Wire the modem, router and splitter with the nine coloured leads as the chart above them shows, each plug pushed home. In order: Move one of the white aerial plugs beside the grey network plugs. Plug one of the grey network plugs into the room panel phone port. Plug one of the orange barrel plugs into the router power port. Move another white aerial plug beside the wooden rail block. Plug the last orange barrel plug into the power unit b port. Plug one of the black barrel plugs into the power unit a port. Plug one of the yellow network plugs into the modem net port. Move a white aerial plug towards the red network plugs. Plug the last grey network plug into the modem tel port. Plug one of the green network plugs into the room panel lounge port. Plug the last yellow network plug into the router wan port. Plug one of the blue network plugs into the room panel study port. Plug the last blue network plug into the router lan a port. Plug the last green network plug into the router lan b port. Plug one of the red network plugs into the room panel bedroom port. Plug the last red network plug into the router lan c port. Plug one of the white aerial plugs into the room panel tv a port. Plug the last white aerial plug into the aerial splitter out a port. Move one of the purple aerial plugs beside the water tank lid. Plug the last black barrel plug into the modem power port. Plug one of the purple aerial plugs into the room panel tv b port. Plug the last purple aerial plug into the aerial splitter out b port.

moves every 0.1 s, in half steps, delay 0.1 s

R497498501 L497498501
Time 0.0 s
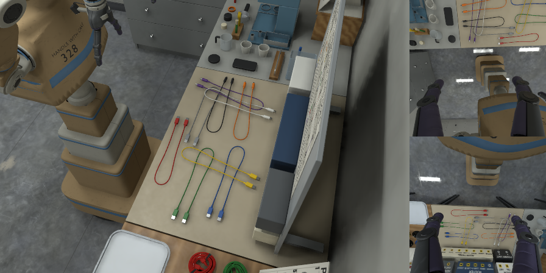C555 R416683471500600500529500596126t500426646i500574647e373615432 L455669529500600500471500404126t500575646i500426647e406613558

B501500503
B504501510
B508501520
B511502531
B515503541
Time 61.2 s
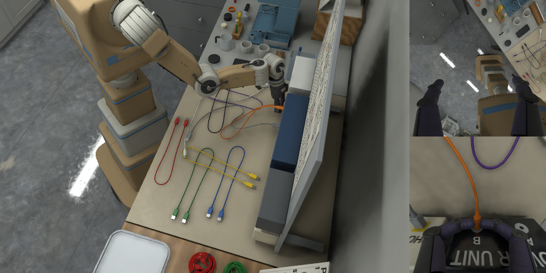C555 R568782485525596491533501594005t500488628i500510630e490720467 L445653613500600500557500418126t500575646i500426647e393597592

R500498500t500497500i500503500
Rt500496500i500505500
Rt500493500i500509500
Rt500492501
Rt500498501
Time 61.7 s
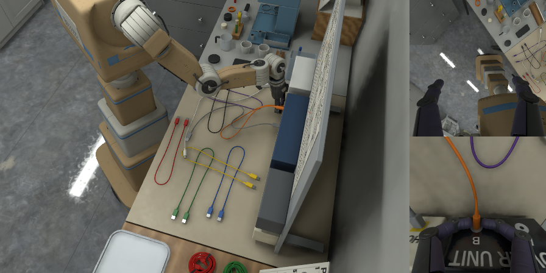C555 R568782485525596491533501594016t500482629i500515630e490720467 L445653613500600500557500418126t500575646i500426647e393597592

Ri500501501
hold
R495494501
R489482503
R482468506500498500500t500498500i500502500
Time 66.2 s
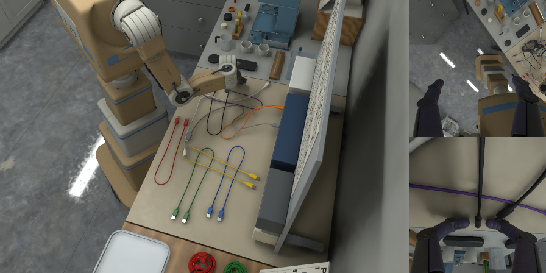C555 R519791532512589544404500526026t500478630i500521631e465733468 L445652613500600500557500418126t500575646i500426647e393597592

Ri500501499
hold
Ri500501500
hold
Ri500501501
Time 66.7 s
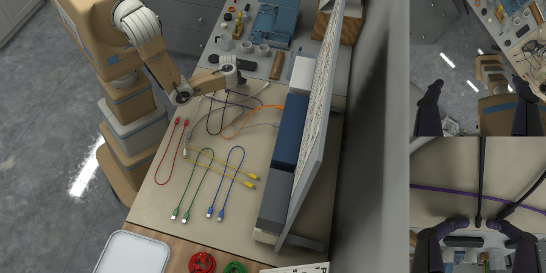C555 R519791532512589544404500526027t500478630i500521630e465733468 L445653613500600500557500418126t500575646i500426647e393597592

hold
hold
hold
R497504501t500502500i500498500
R498508503498502499500t500505500i500495500
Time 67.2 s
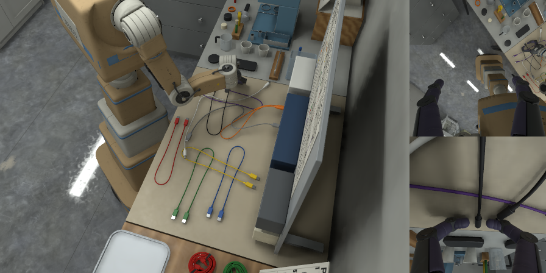C555 R519791532512589544404500526027t500478630i500522630e465733468 L445652613500600500557500418126t500575646i500426647e393597592

hold
R497504501i500496501
Rt500502501i500496501
Ri500496501
Rt500502501i500496501
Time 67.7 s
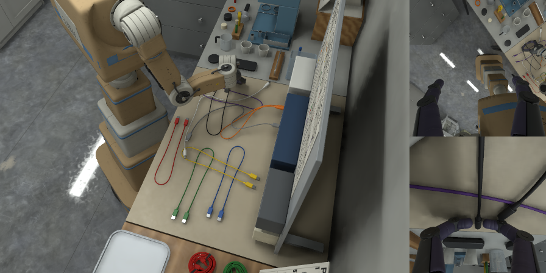C555 R520792533513589543404500527015t500484629i500515629e465733468 L445653613500600500557500418126t500575646i500426647e393597592

Rt500502501i500496501
Rt500503501i500496501
Rt500503501
Rt500501500i500497499
R497500501t500507496i500487492
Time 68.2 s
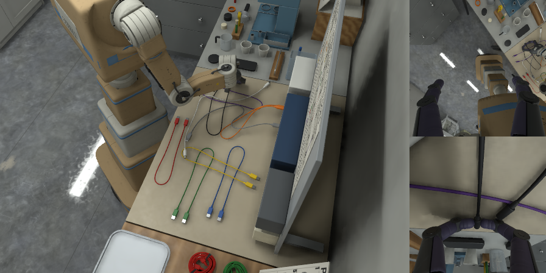C555 R520792533513589543404500527008t500487629i500512630e465733468 L445653613500600500557500418126t500575646i500426647e393597592

R498484503500502500500t500513491i500478484
R501462510500508500500t500514490i500477483
R513438513500524500500t500515491i500477485
R524424510499538502500i500477484e494496555
R535430493497550501500t500516490i500476483e494496552
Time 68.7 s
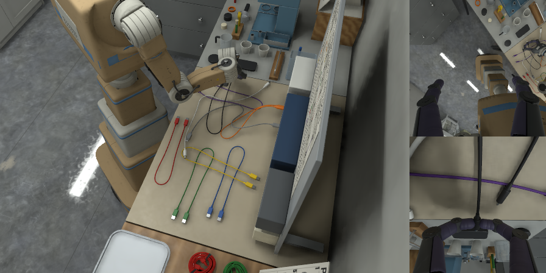C555 R522783534517589541408500539005t500487629i500509629e465733472 L445652613500600500557500418126t500575646i500426647e393597592

R543446475496558502500e497496531
R551460463496560502500i500476482e508496510
R551468459496560502500
R553474455497560501500
R554482453497560501500t500514490i500477483
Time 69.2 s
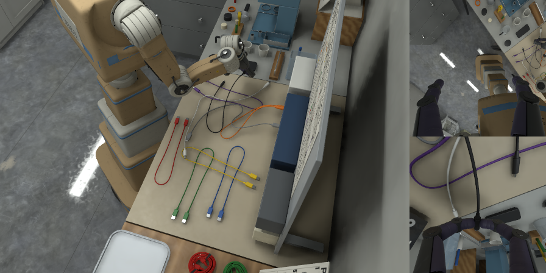C555 R535772526533591525440500580005t500488629i500510630e465733478 L445653613500600500557500418126t500575646i500426647e393597592

R557492453498560499500t500511493i500482488
R558504451498558499500t500507496i500487493
R560512455499556497500
R562518460501556494500t500509494i500485490
R562524463501556494500t500511493i500482488
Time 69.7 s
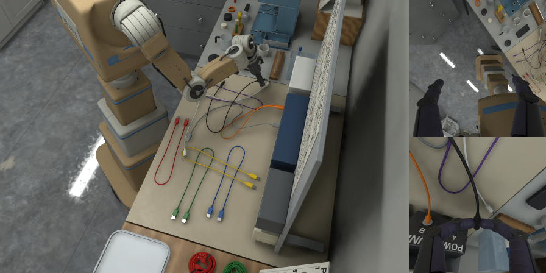C555 R551773514541591504489501599006t500487629i500510630e477729468 L445652613500600500557500418126t500575646i500426647e393597592

R562528467500554493500t500513492i500480486
R559526473500544493500t500514490i500478483
R547522480500530496500t500516489i500476481
R527512491501516498500
R508502498500506500500t500517489i500474481
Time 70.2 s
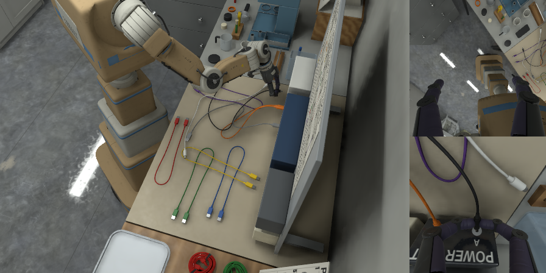C555 R567781505543589486529501596005t500488629i500510630e490720469 L445652613500600500557500418126t500575646i500426647e392597592

Rt500516490i500476483
Rt500512493i500480487
R496498502501500498500t500509495i500485491
Rt500508496i500487492
hold
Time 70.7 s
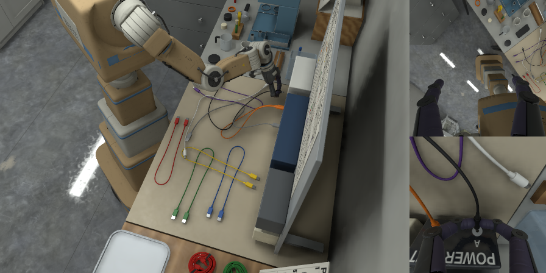C555 R568781505543589486531500595005t500488630i500510630e491719470 L445652613500600500557500418126t500575646i500426647e392597592

Rt500508495
hold
hold
R496494500
hold
hold
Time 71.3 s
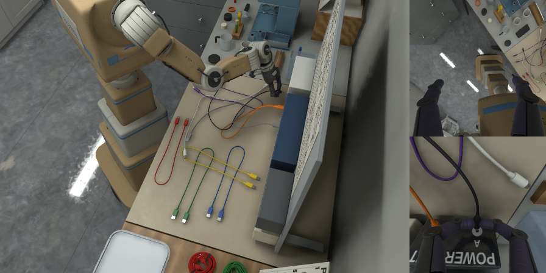C555 R568781505543589486531500595005t500488630i500510630e491719470 L445652613500600500557500418126t500575646i500426647e392597592

hold
R503496499501500505500
R505496499503498511500
R505498499505498515500
R507496500505500515500
R504496500
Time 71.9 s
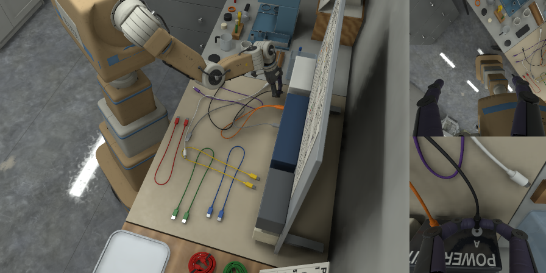C555 R569781505537592488530500596005t500488630i500510630e493717472 L445652613500600500557500418126t500575646i500426647e392597592

R505496499
R507496497
R508494495
R508494495
R510494495t500509495i500485491
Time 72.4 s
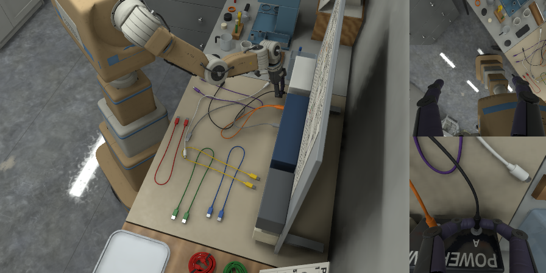C555 R571782505533594489530500595005t500488630i500510630e496715475 L445652613500600500557500418126t500575646i500426647e392597592

R509494496t500511493i500483488
Rt500513492i500480486
Rt500514491i500478484
Rt500516490i500476482
Rt500517488i500474479
R508492495
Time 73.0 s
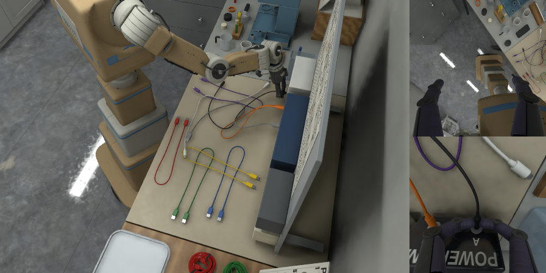C555 R572782505533594489530501595005t500488630i500510630e497714475 L444652613500600500557500418126t500575646i500426647e393597592

R510492495
R515492495
R516492493
R513492494
R514492492501500498500
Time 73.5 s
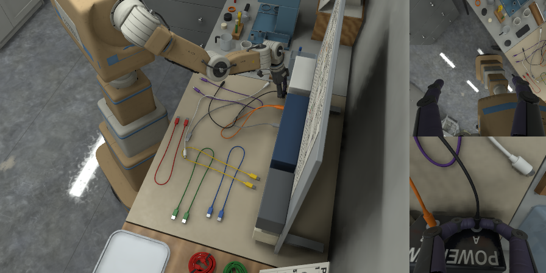C555 R573782504533594489530501596005t500488630i500510630e498712476 L444653613500600500557500418126t500575646i500426647e393597592

hold
hold
hold
R507494497500500500500
R500496500t500513491i500479486
R498498499500500500500t500505497i500492496
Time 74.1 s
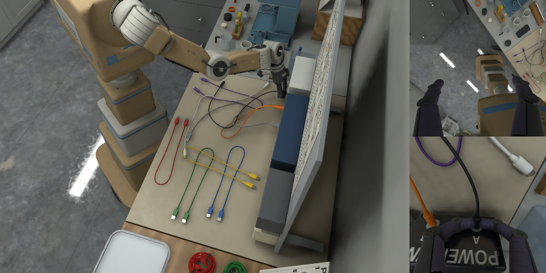C555 R574782504533594489529501596005t500488630i500510630e498712476 L444653613500600500557500418126t500575646i500426647e393597592

Rt500499500i500501500
Rt500497500i500503500
Rt500495500i500505500
Rt500492501i500510500
hold
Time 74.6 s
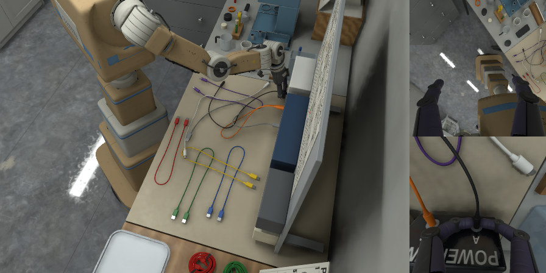C555 R574782504533594489529501596011t500484630i500512630e498712476 L445653613500600500557500418126t500575646i500426647e393597592

Rt500498500i500505500
Rt500501500
hold
R495494501i500499500
R489482503
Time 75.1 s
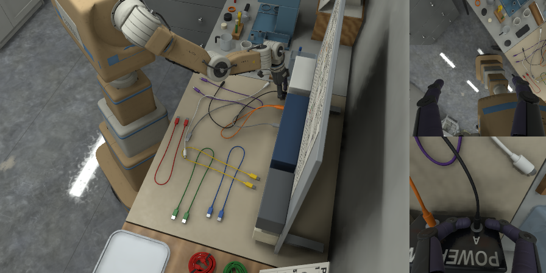C555 R574782504533594489529501596023t500480630i500520630e498712476 L445652613500600500557500418126t500575646i500426647e392597592

R480468506t500498500i500502501
R470452510501502498500
R459438510501504498500i500502500
R443420498499504495500
R432410482496502491500
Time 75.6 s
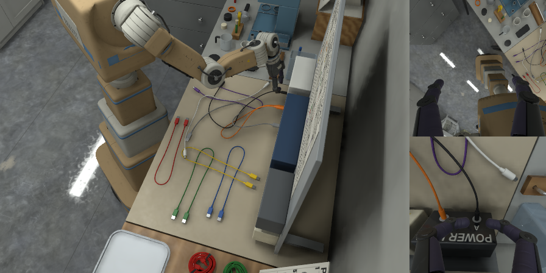C555 R567770506534593489531500595027t500478630i500521631e493717473 L445652613500600500557500418126t500575646i500426647e392597592

R428412456496498491500
R427418435495496490500
R432434419495498490500
R436446409494500491500
R440458398496502495500
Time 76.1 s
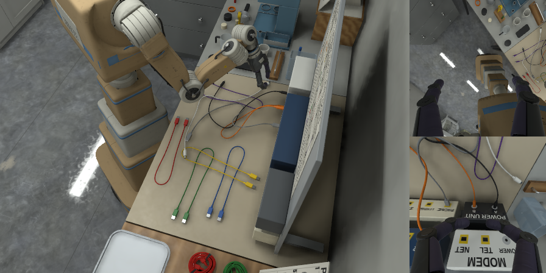C555 R549750490544589488528499596027t500478630i500521630e475729469 L445652613500600500557500418126t500575646i500426647e393597592

R445470394498502496500
R445478387497504498500
R447482383497506501500
R451486381497506501500
R455492386497506501500
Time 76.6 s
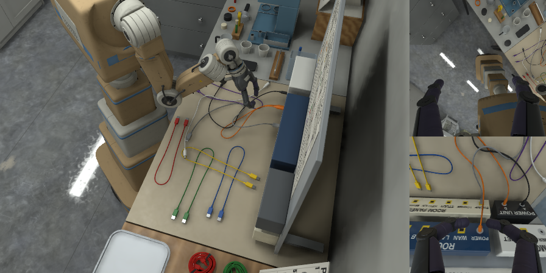C555 R535743460546588486531499595027t500478630i500521630e458735468 L445652613500600500557500418126t500575646i500426647e393597592

R457496382498508503500
R459500379498510503500
R464506378498510503500
R472516380499510502500
R487532382499510502500
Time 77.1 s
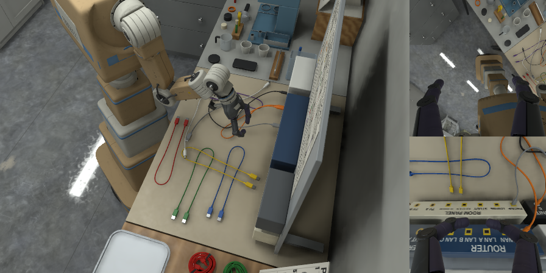C555 R525744429543589484537499593027t500478630i500521630e456735470 L445653613500600500557500418126t500575646i500426647e393597592

R507548392497510501500
R535568420497512501500
R556586450496512500500
R563598470497510498500
R554600481498508496500
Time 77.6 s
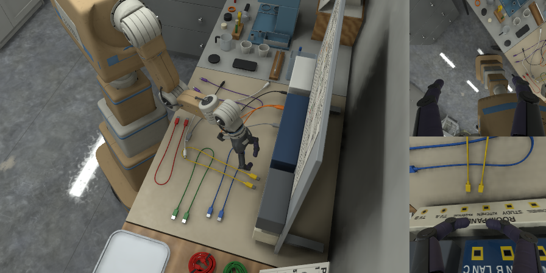C555 R533763408541589480545500589027t500478630i500521630e462734464 L445652613500600500557500418126t500575646i500426647e393597592

R533590492496508495500
R513574498496508495500
R502548501
R497520501
hold
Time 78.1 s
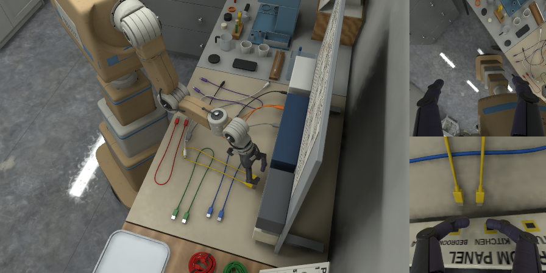C555 R539782405541588476550500587027t500478630i500521630e461734461 L445652613500600500557500418126t500575646i500426647e393597593

R499500502
hold
hold
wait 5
R501504498498486499500
R502514497498474499500
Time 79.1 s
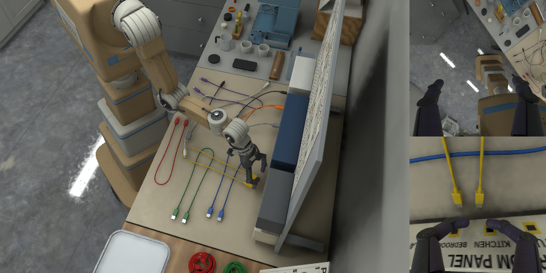C555 R540782406542588476550500587027t500478630i500521630e461734461 L445653613500600500557500418126t500575646i500426647e393597592

R504520498501468498500
R503524499501468498500
R502524501500480500500
R496520502500492500500e505498499
R484510507
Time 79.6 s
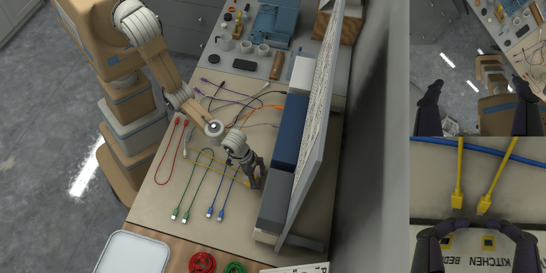C555 R541789405547587486528500596027t500478630i500521630e466733461 L445652613500600500557500418126t500575646i500426647e393597592

R473504514
R466500517
R466498517
R479498511
hold
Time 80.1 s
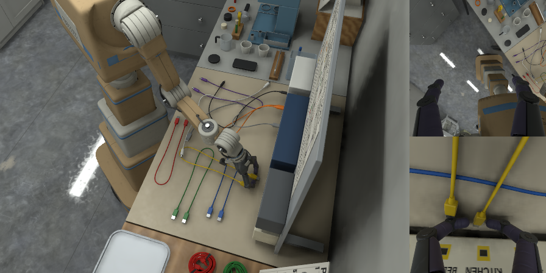C555 R535791409547587487526500596027t500478630i500521630e462734466 L445653613500600500557500418126t500575646i500426647e393597592

hold
hold
hold
R500502500t500506499i500495500
R501508498500502500500t500506500
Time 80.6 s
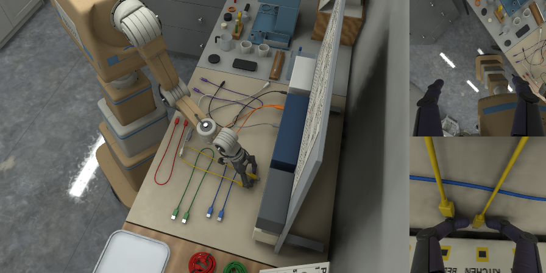C555 R534791409547587487527500596027t500478630i500521630e462734467 L445653613500600500557500418126t500575646i500426647e393597592

Ri500495500
R497506501502502501500t500502501i500496501
Ri500496501
Rt500502501i500496501
Rt500500499i500497499
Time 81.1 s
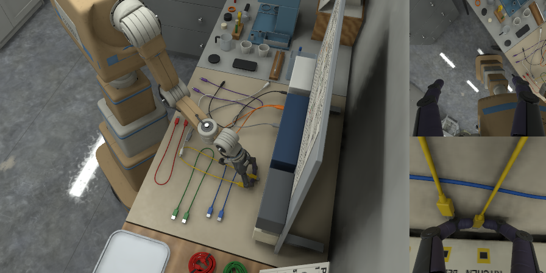C555 R535792409547587486528500596014t500484629i500515630e462734466 L445653613500600500557500418126t500575646i500426647e393597592

Rt500507496i500487493
Rt500513492i500479486
R497500501t500515491i500478485
R499480502t500516491i500477485
R503454499
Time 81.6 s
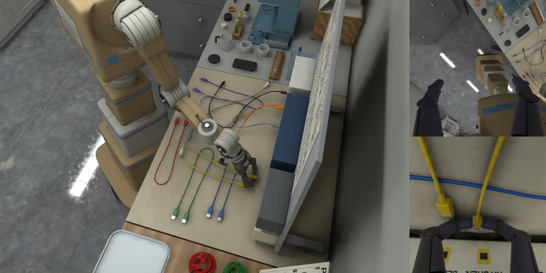C555 R535792409546588486528500596010t500485628i500512628e462734466 L445653613500600500557500418126t500575646i500426647e393597592

R509418494t500515491i500477486
R512392491501504498500t500512493i500481489
R503380495501510498500t500514491i500479486
R490380501500516500500t500516490i500477484
R477384512498520499500t500516489i500476482
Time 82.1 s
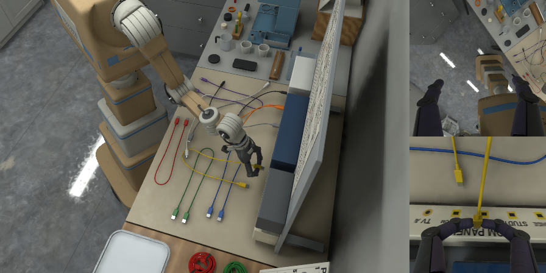C555 R537767407546587484533500594009t500486629i500512629e468732467 L445653613500600500557500418126t500575646i500426647e393597592

R468392525499524497500e485506498
R475416557499516495500e468510506
R488444589499504495500e457512516
R504474608499492495500
R516496615499484495500
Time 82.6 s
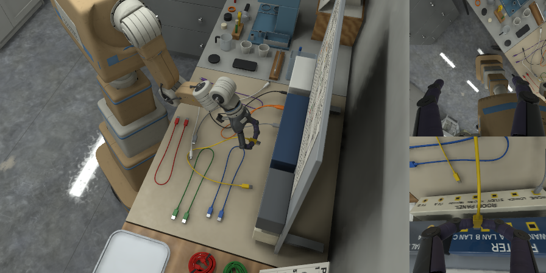C555 R532746422547585476544501590009t500486629i500512629e462734469 L445652613500600500557500418126t500575646i500426647e393597592

R523506617500482496500
R529504618502484497500
R532500616503488499500
R537498616503492502500
R539496617504494505500
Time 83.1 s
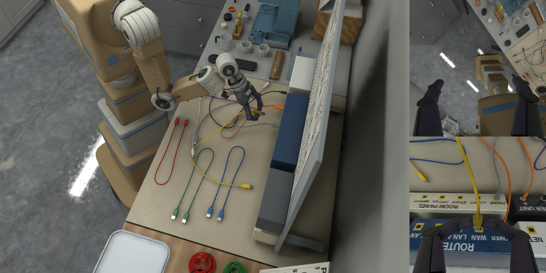C555 R540747452551584481533501594009t500486629i500512629e454736465 L445652613500600500557500418126t500575646i500426647e393597592

R541494617505494508500
R548496609505496508500
R555502599506496506500
R557512560
R554520523503498502500
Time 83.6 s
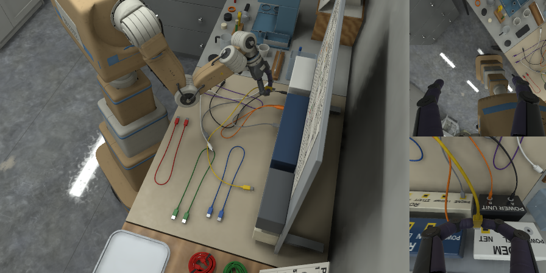C555 R553748480547587484531501595009t500486629i500512629e472731465 L445653613500600500557500418126t500575646i500426647e393597592

R536516503
R515506498
R503500499t500515490i500477484
Rt500511493i500482489
Rt500508496i500487493
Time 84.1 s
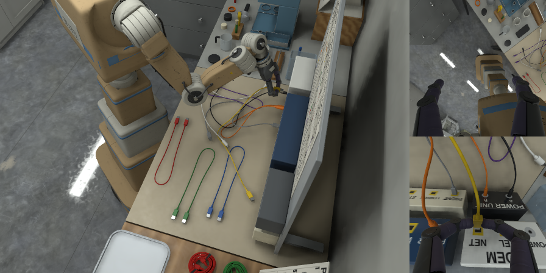C555 R560751481546587485530500595009t500486629i500512630e479728464 L445652613500600500557500418126t500575646i500426647e392597592

Rt500507496i500489494
hold
R500498500501500498500
R509500501501498494500
R514500499500496493500
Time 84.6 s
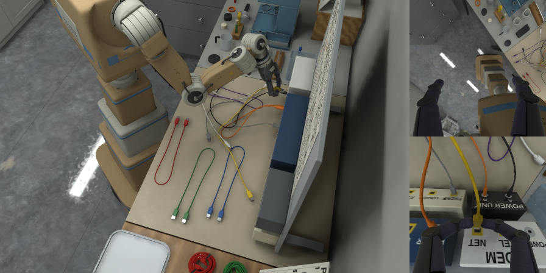C555 R561751481547587486530499595010t500486629i500512630e479728463 L445652613500600500557500418126t500575646i500426647e393597592

R513498498
R509498496
R509496496
R509494496
R507494497
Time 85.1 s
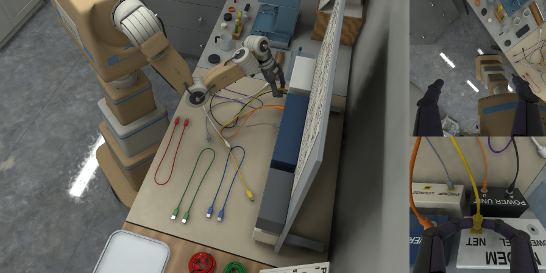C555 R564752480549586486529499596010t500486629i500512630e480726461 L445652613500600500557500418126t500575646i500426647e393597592

R507496497t500509495i500486492
R507496497t500511494i500483490
R507496497t500512493i500481488
R505496499t500514491i500479486
R507496497t500516490i500477484
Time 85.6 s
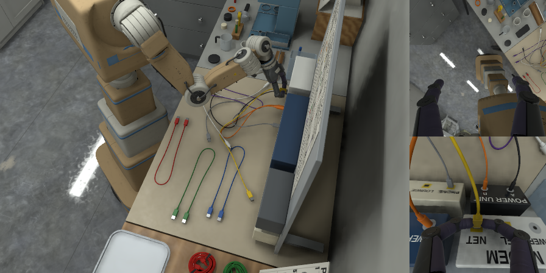C555 R566751480549586486528499596010t500486629i500512629e482726461 L445652613500600500557500418126t500575646i500426647e393597592

R509496496t500516489i500476482
R514496497
R516496496
R518496494
hold
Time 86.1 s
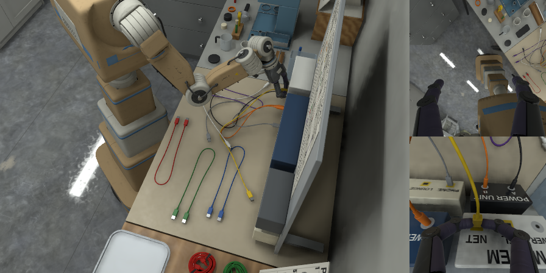C555 R567752479549586486529499596010t500486629i500512629e483725460 L444653613500600500557500418126t500575646i500426647e393597592

hold
hold
R504496498
R498498499500500500500t500513493i500481488
Rt500504498i500493497
Rt500499500i500501500
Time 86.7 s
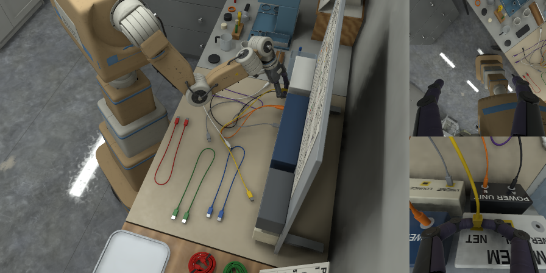C555 R567752479550586486529499596010t500486629i500512629e483725460 L445653613500600500557500418126t500575646i500426647e393597592

Rt500497500i500503500
Rt500495500i500505500
hold
Ri500502500
Rt500497501
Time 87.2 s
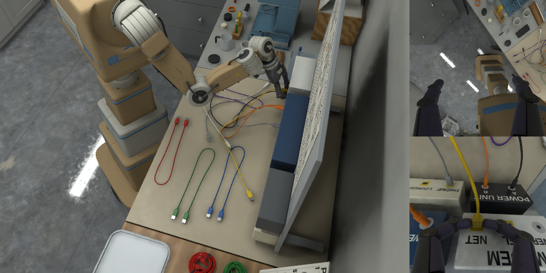C555 R568752479549586486529499596018t500482628i500516629e483725460 L445653613500600500557500418126t500575646i500426647e393597592

R496494500
R489482503
R481468505497502501500t500496501i500503501
R468456506498510503500t500498501i500504501
R454452498500518504500t500500501i500504501
